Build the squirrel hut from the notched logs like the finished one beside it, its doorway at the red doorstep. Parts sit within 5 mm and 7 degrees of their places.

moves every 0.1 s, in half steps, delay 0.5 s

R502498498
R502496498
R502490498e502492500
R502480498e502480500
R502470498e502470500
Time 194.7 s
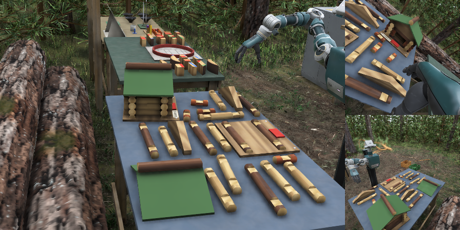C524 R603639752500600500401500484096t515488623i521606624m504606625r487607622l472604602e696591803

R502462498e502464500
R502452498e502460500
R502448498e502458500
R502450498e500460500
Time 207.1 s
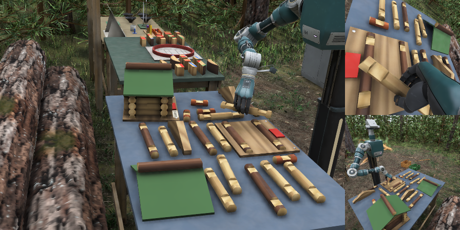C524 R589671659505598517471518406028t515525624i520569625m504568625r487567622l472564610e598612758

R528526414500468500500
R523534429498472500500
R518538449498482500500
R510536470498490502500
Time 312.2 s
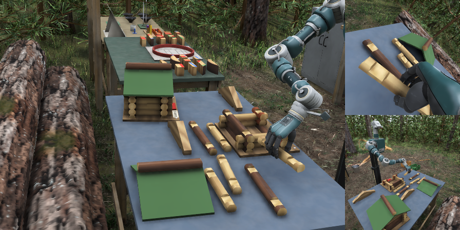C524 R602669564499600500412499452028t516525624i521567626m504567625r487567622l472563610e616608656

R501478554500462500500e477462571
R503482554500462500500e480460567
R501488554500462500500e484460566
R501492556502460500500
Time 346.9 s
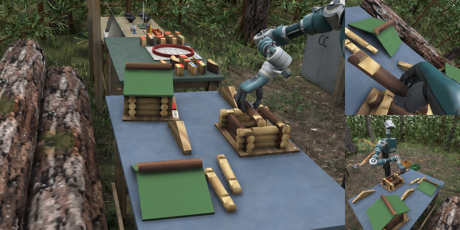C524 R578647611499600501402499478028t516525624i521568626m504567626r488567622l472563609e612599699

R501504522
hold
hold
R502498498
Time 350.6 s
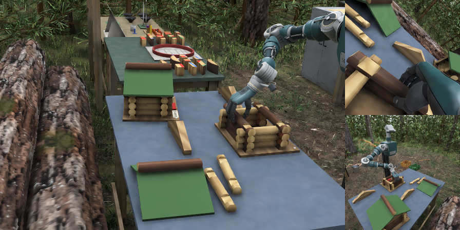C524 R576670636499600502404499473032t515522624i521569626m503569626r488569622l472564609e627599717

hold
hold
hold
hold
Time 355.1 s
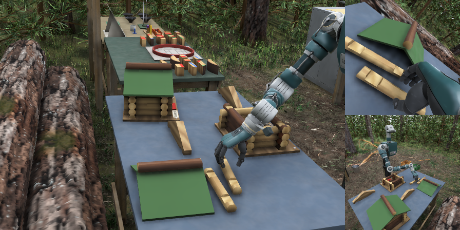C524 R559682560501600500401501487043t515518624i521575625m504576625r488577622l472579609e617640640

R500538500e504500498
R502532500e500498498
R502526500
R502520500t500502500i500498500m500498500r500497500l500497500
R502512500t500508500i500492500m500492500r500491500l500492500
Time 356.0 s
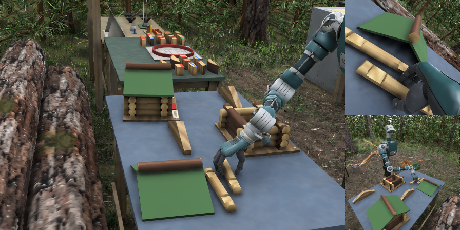C524 R558691561500600501401500488043t515518624i521575625m504576625r488577622l472579609e618641640

Rt501519495i500496498m500500498r500498499
Rt501523493i499491497m500496498
Rt501520494i500490497m500495498
R502494500t501520494i500487496m500493498r501496499l500498500
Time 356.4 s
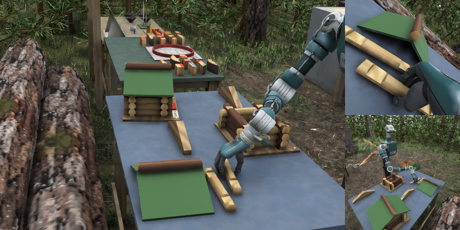C524 R558692561500600500401500488030t515522625i521566626m504566626r487566623l472566609e618641640

R504474501t500519495
R506450503502496500500i499487497
R511426511502490500500
R519410520500482500500
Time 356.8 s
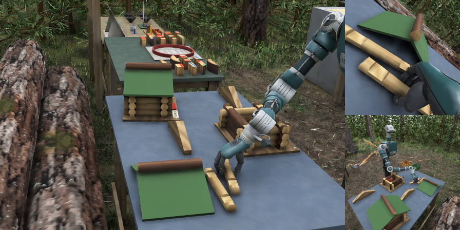C524 R558693561500600501401500488028t516526624i521569625m504569625r487568622l472566609e618641640

R528408531500472500500e477484559
R533414540500464500500
R536428546500460500500
R538440546500460500500
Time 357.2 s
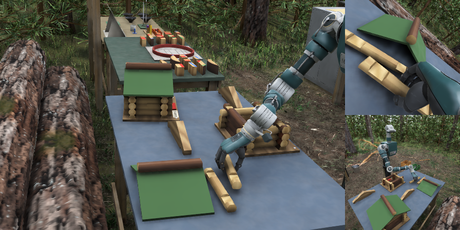C524 R559686562500600501401500486028t516525624i521568625m504568625r488567622l472564609e618641641

R540452543502460498500t499521494i500488497m500495499
R538460544502460498500
R536464544500460500500
R538470546500460500500
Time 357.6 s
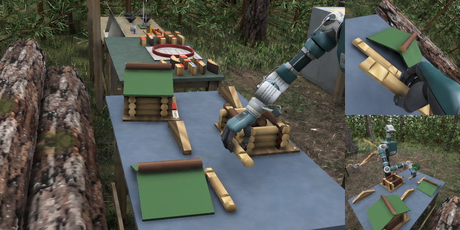C524 R564667569499600501406499465028t516525624i520568625m504568625r488567622l472564609e614638652

R538474546500462498500
R538478544500462498500
R538480544500460500500
R538484544500460500500
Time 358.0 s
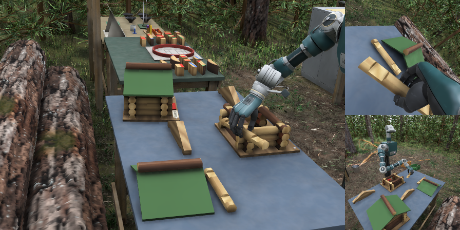C524 R571657578499600501420500440028t516525624i521568625m504568625r488567622l472564609e612634667

R536486546500462498500
R536490546502462498500
R538494544502460500500
R538496544500460500500
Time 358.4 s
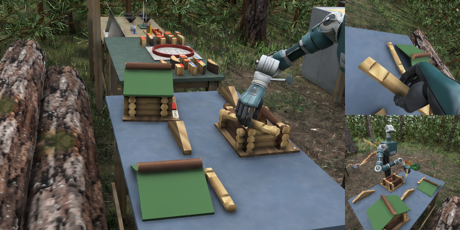C524 R579652588499600500441500419028t516525624i521568625m504568625r488567622l472564609e613628682

R536500544500460500500
R536504546500462500500
R538508544500462500500
R536514544500462498500t498520494
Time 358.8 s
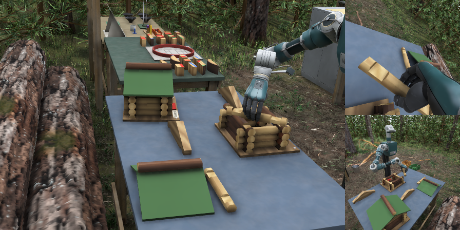C524 R586650598499600501466500406028t516525624i521568625m504568625r488567622l472564609e616620696

R533522538502464498500
R528528533502470500500
R521536524500478500500
R514538516500486500500
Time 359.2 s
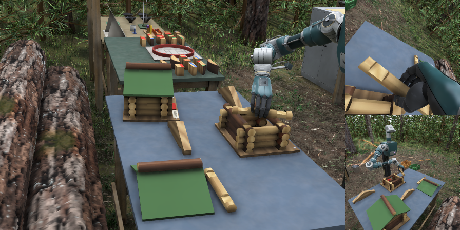C524 R594650608499600500494500400028t516525624i521568625m504568625r488567622l472564609e621612706

R509526507500492500500
hold
hold
hold
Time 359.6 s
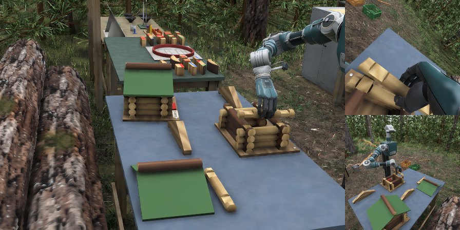C524 R600655616499600500518500402028t515525624i521568625m504568625r488568622l472564609e625607712

R502512498500496502500
R502522498500492504500
R502526498
R502520498500498502500
R502516498
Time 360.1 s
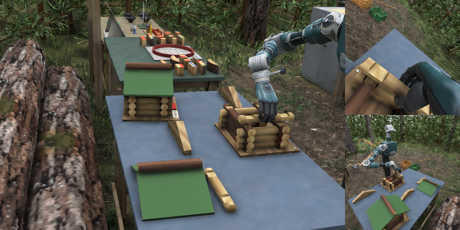C524 R601660618500600500523500403028t515525624i521568625m504568625r488568622l472564609e627607713

R502512500
R502508500
R502506498t500515496i500491498m501496499r500497499
R504502498t500505499i500497499m500498499r500499500
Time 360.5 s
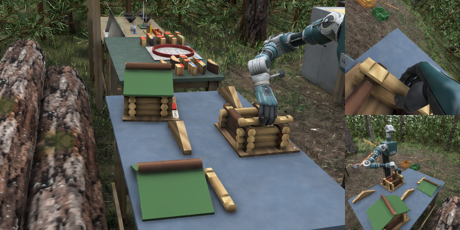C524 R601663617498600500527501404028t515525624i521568625m504568625r488568622l472564609e627609712

Rt500499500i500501500m500501500r500501500l500501500
R502498500t500499500i500502500m500502500r500502500l500502500
Rt500499500i500502500m500502500r500502500l500503500
Rt500498500i500502500m500503500r500503500l500503500
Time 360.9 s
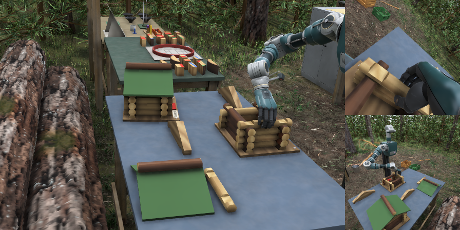C524 R601666618498600500527501404028t515525624i521568625m504568625r488568622l472564609e628610712

Rt500495500i500505500m500506500r500507500l500507500
Rt500493500i500508500m500508500r500509499l500513500
R504500498l500512500
hold
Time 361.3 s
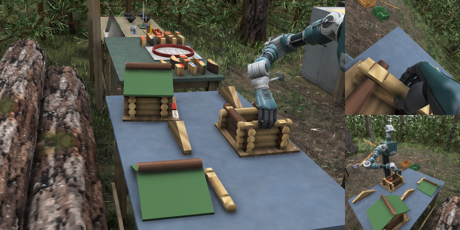C524 R601667618498600500527501404032t515523624i521570625m504570625r487569622l472565609e628610712

Rr500501500
R502486498t500502500i500498500m500498500r500498500l500498500
R502466498l500498500
R494448487500506500500r500498500
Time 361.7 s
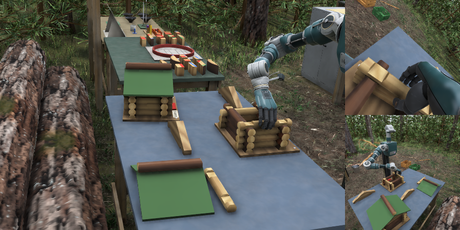C524 R601667618498600500527501404044t515517624i521576625m504576625r487577622l472576610e628610712

R481438464498516500500
R471444443498528498500
R463460430496534499500
R460474424496538500500
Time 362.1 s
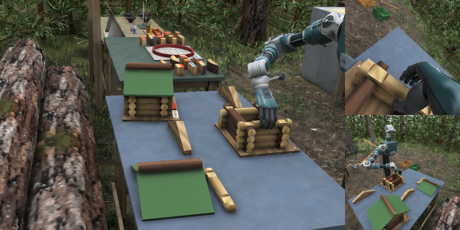C524 R601665617498600500527501404046t515516624i521577625m504577625r487578621l472579609e627610712

R460482424496540500500
R460488424496540500500
R460494424496538500500
R460496422496538500500
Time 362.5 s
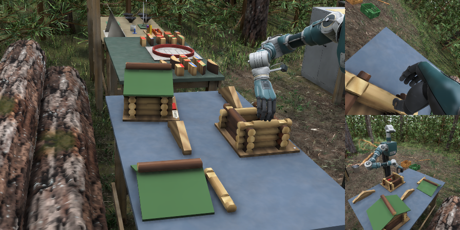C524 R596653609498600499513499401044t515518624i521576625m504576625r487577621l472578609e623611709

R460500422496538502500
R460502424496538502500
R460506424496540502500
R460508424496540502500
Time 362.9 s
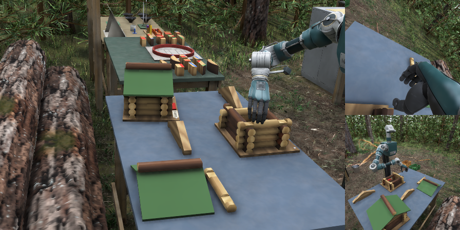C524 R587650593498600497485496401044t515518624i521576625m504576625r487577621l472578609e615619696

R460512424497538504500
R460516424497538504500
R460518424497538504500
R460520424497538504500
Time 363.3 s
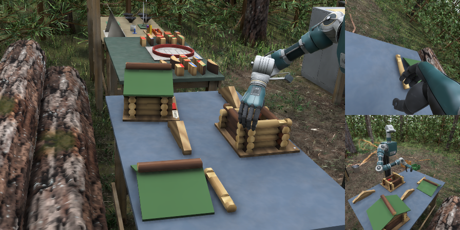C524 R578650577497600495458494410044t515518624i521576625m504576625r487577621l472578609e610626680

R460524422497540504500
R460532422497540504500e504502405
R460538424499538504500
R461546426499538504500
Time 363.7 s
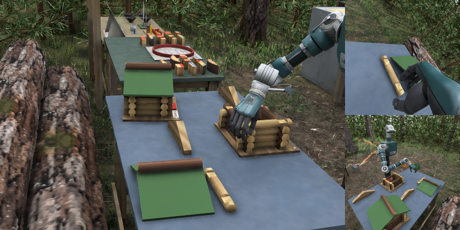C524 R569653561493600494434491425044t515518624i521576625m504576625r487577621l472578609e609632661

R462558424499538504500e500472403
R467568434499532504500e488456417
R471570449499526504500e487456431
R482568470498518502500e495466446
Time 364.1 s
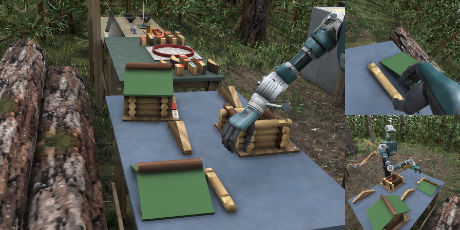C524 R559659545489599494416488447044t515518624i521576625m504576625r487577621l472578609e610634641

R490558485500510502500e498476464
R498540496e498486480
hold
R500502502
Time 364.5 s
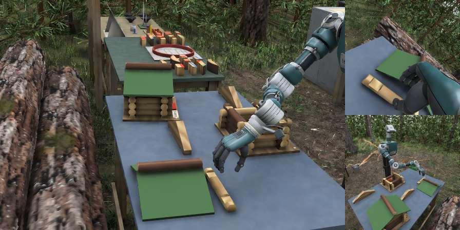C524 R552671530486599496406486470044t515518624i521576625m504576625r487577621l472578609e610629621

hold
hold
hold
hold
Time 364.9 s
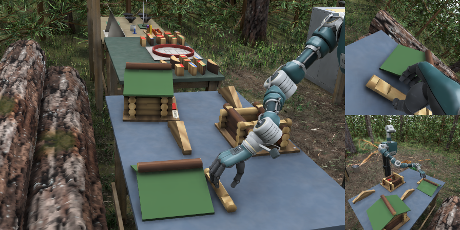C524 R549682527485599497404485476044t515518624i521576625m504576625r487577621l472578609e609624613

R502500502
hold
R502500502
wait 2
R502514500498500500500e499494494
R504530500e497490490
R502534500e497490488
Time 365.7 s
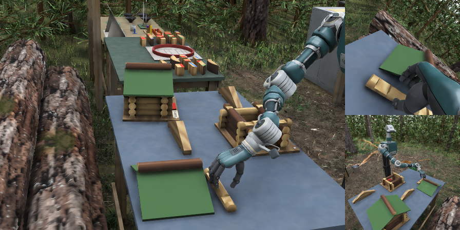C524 R549682528485599497404485476044t515518624i521576625m504576625r487577621l472578609e609624613

R502532502e498490486
R502526502e498490486
R502518500t500502500i500497500m500497500r500497500l500498500e502492488
R502510500t500508500i500492500m500491500r500492500l500492500e503498490
R504506500t500511500i500488500m500488500r500488500l500489500
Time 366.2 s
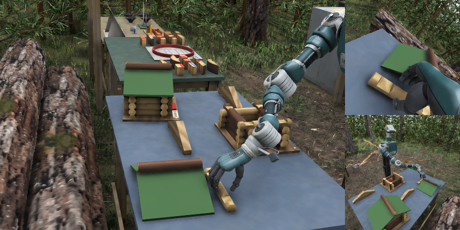C524 R549686527485599496404484476044t515518624i521576625m504576625r487577621l472578609e609623612

Rt500511500i500488500m500488500r500488500l500489500
Rt500499500i500499500m500499500r500498500l500495500
R502502502t501516496i500494498m500497498r500498499l500497500
Rt503532489i500487495m500494496r501496499
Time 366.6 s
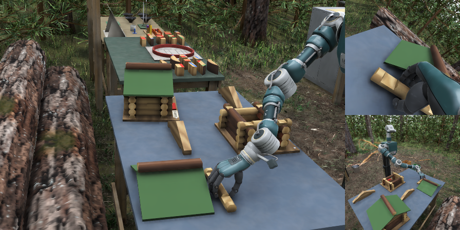C524 R549692527485599496404484476041t515519624i521575625m504575625r487575621l472577609e608621610

Rt504541483i499481493m500490496r501495499
R502500502500502500500i499480493
Rt504539483i499478492m501487496r500494498l500498500
Rt503539483
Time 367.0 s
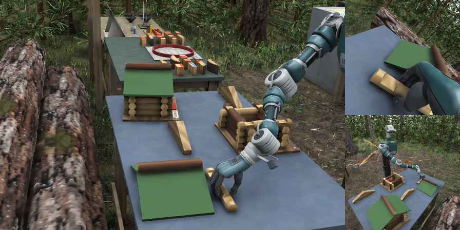C524 R549692527485599496404484476031t515522625i521567626m504567626r487567622l472566610e609621610

R502496502i500477492
R500478504500498500500
R499454510e468482530
R495434527500494500500e448472555
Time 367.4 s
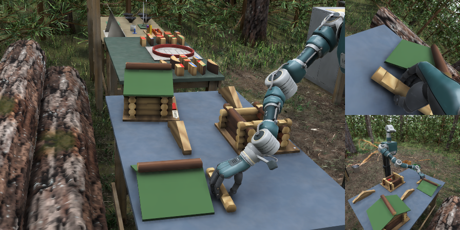C524 R549692528485599497404484477027t516526624i520568625m503568625r488567622l472565609e609621610

R492426547500488500500e449478579
R488426566500482500500e454484600
R486428580500480500500
R485436591500476500500
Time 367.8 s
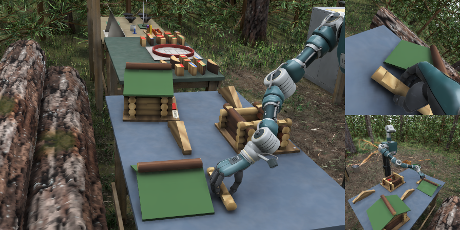C524 R549690528485599496404484476027t517525624i522568625m504567626r487567622l472563609e608621611

R488444594500474500500
R490454598502472500500e481464621
R494458599502472498500e489456618
R497462601502472498500e499454617
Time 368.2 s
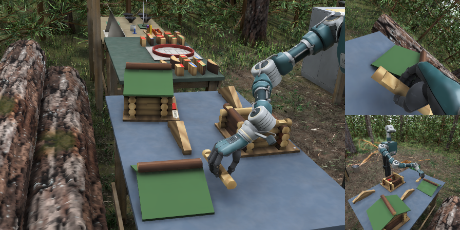C524 R547675539485599495407484467027t517525624i522567625m504567626r487567622l472563609e598617627

R501464603500470500500e508454616
R507470602500470500500t501539483e516450613
R511472603500470500500
R515474603500468500500
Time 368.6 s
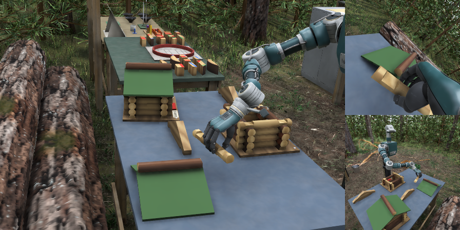C524 R544664559486599492415484450027t517525624i522567625m504567626r487567622l472563609e592612652

R519476602500468500500
R525480602502468498500
R531482601502468498500
R537484600500468500500
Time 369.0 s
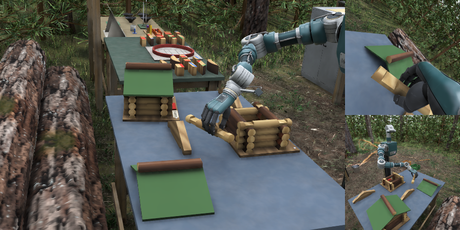C524 R545657581488599490427484433027t517525624i522567625m504567626r487567622l472563609e593602677

R540488598500468500500
R546490595500468500500
R550492593502466500500
R556494592502466498500
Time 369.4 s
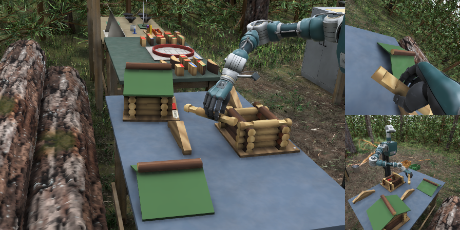C524 R549652603491599487445485418027t517525624i522567625m504567626r487567622l472563609e601591698

R559496587500468498500
R563500585500468500500
R569502582500468500500
R572506580502468498500t500539483r501495498
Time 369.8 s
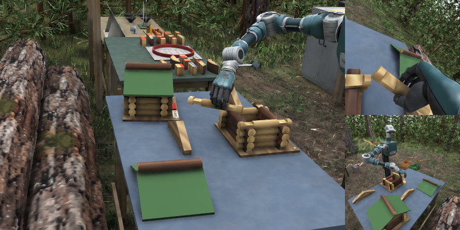C524 R557650623493599485465484408027t517525624i522567625m504567626r487567622l472563609e614583713

R574510577502470498500
R574514573500470500500
R575518569500472500500
R570522558502476500500
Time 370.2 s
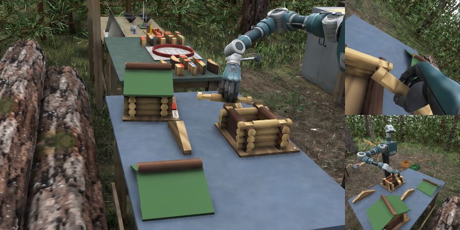C524 R570649642497599484488484402027t517525624i522567625m504567626r487567622l472563609e628580722

R560528547502480498500
R544532533500484498500
R527532519500490500500
R513522508
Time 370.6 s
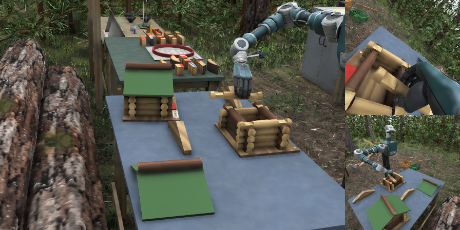C524 R585651659500599484509484402027t516525624i522567625m504567626r488567621l472563610e640574728

hold
hold
hold
hold
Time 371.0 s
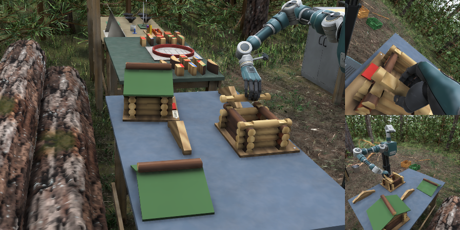C524 R596658668503599484522484404027t516525624i522567625m504567626r488567621l472563610e646571730

hold
R503498496
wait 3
R502508500500496502500
R500518500499492504500
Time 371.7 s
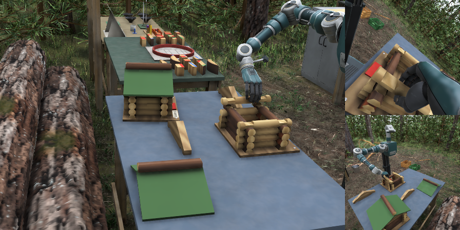C524 R597660669503599485523485404027t516525624i522567625m504567626r488567621l472563610e646571730

R502522498499494504500
R502520498t500539483m500487495l501500500
R502516498
R502512498
R502508498
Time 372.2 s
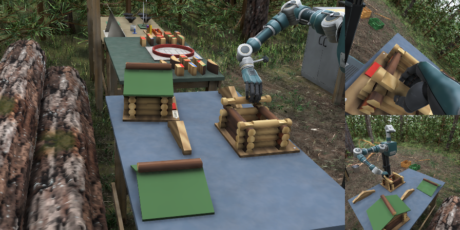C524 R597660668502599485524485404027t516525624i522567625m504567626r488567621l472563610e646571729

R502504500t500530489i498483495m501490496r501496499
Rt500511498i499494499m500497499r500499500
Rt500499500i501500500m500501500r500501500l500501500
Rt500499500i501501500m500501500r500501500l500502500
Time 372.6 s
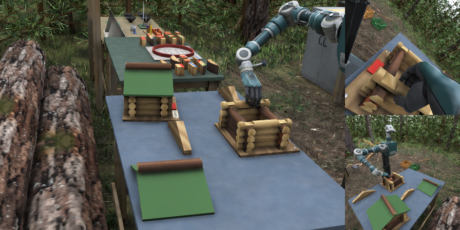C524 R597665668501599484527485405027t515525624i522567625m504567626r488567621l473564610e643573729

Rt500499500i501502500m500502500r500502500l500503500
Rt500499500i500502500m500502500r500503500l500503500
Rt500495500i500505500m500505500r500506500l500507500
Rt500490500i500510500m500509500r500510500l500513500
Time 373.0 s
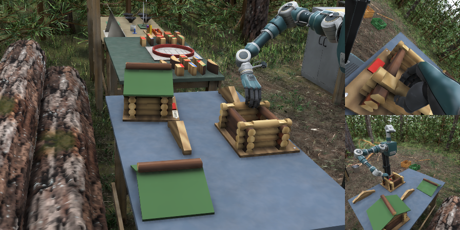C524 R597666668501599484527484405028t515525624i521568626m504568626r488568622l473564610e643574729

Rt500493500i499507500r500507500l500513500
hold
hold
R504476498i500501500r500501500l500502500
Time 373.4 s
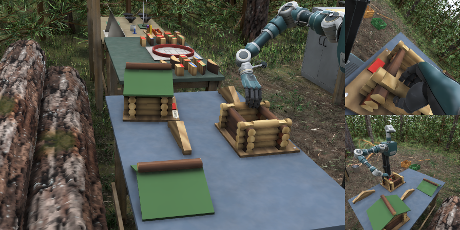C524 R597666668501599484527485405034t516522625i522571626m504571626r488571622l473567610e643574729

R500452496502502500500
R482438488502512500500
R463438480502522500500
R446450472502530500500
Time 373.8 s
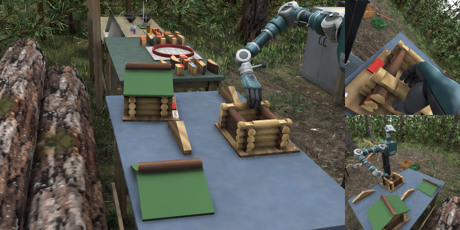C524 R597666668501599484527485405049t515514625i521578626m504579626r488579622l473580610e643574729

R436464470504536501500
R433476466504538500500
R435482466504538500500
R433488466504538500500
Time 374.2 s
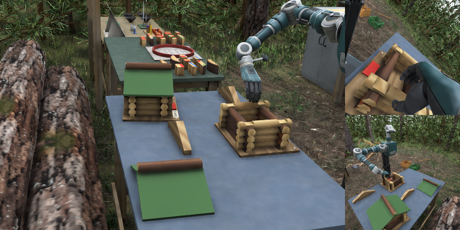C524 R594656667500599485521485403050t515514625i521579626m504579626r488579622l473582610e646571730

R433490466504538500500
R435492466502538500500
R435494468502538500500
R435498468504538500500e458514483
